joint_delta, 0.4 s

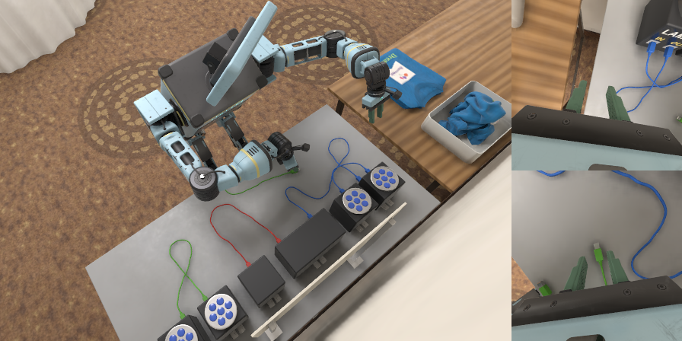R joints 125 7 -92 97 83 -70 23, 468 111 66, 13 32 -94, 93 -37 0, 36. L joints 119 75 -69 97 84 -88 21, 548 486 162, 34 0 -94, 0 -100 0, 36. Torso joints 311. Base. Camera 917 -373 1233, -40 26 -88, 61 79 -4

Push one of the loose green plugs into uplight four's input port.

R460500474495459526496500 B500500500
